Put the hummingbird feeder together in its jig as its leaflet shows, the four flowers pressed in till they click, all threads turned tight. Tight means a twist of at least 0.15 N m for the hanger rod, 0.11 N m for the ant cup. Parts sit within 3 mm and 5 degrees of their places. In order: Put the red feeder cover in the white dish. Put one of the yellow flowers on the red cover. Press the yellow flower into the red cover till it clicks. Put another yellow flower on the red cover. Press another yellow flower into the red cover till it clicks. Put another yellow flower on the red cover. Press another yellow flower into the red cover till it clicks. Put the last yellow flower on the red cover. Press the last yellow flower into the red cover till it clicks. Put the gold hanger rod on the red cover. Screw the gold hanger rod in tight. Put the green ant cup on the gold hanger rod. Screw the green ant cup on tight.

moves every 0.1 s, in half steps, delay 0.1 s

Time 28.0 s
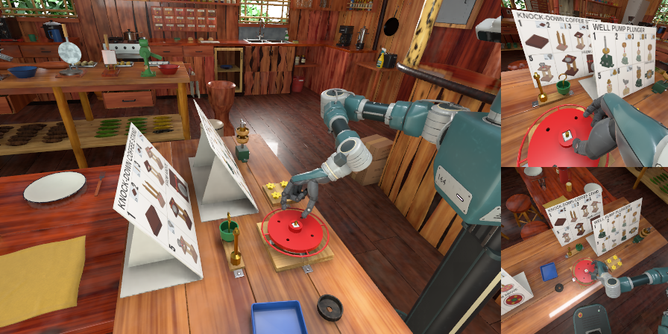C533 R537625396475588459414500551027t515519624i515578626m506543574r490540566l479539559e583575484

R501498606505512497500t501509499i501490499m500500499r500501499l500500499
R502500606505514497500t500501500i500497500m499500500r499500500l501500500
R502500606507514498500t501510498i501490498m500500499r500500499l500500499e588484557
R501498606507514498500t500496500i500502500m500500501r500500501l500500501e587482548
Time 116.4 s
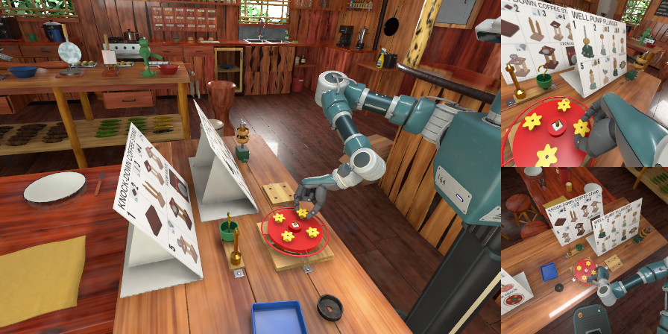C533 R544630395471592472427498569016t515525624i515566626m507545563r490543556l478542551e569559467

hold
R501502496t500512498i502487497
hold
hold
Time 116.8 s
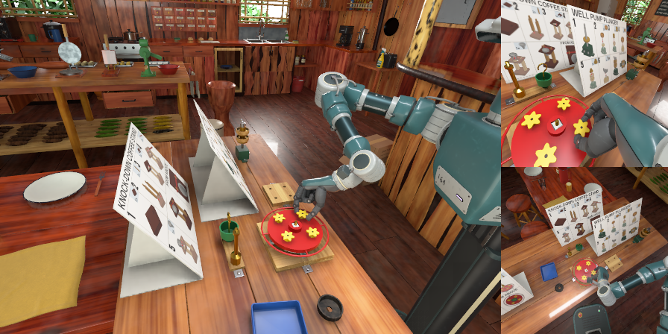C533 R544631394471591472427498569016t515525624i515566626m507545563r490543556l478542551e569560466

R503500499
Rt501506499i501493498
R503498499t501500500i500501500
R501496498t500499500
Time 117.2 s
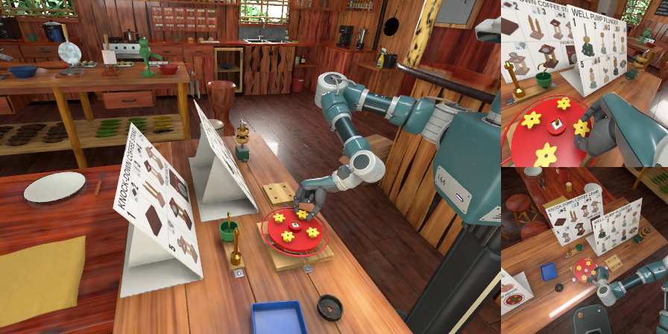C533 R544631394471591472427498569016t514524624i516566626m507545563r490543556l478542551e569560466

R501496498t500499500i500502500
R503494499t500498500i500502500
R503490499t500497500i500503500
R503488499t500497500
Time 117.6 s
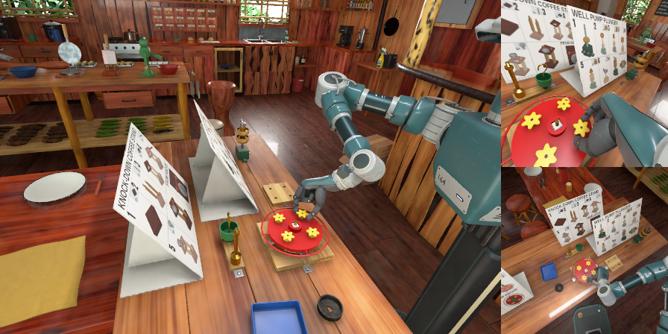C533 R544630395471591472427498569019t514523625i516569626m507545563r490543556l478542551e569559467

R503490499t500499500i500503500m500499505r500498504l500500503
R503490499t501507500i500492499m499499512r500497510l501498509
R503490499t501507500i500493499
R501490498i500493500
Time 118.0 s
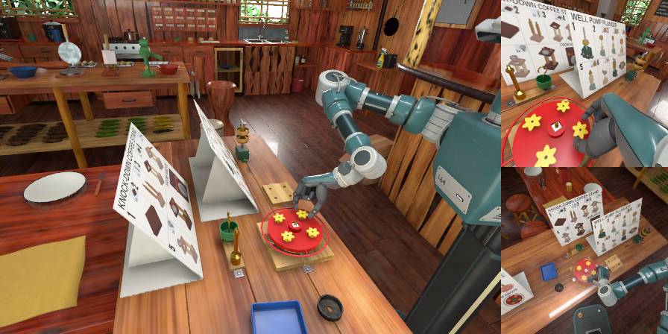C533 R544628395471591472427498569020t514522625i515570626m506544568r490541560l478541554e570558467

Rt500505500i500495500m500500502
Rt500505500i500495500
Ri500494500
Rt500505500i501494500
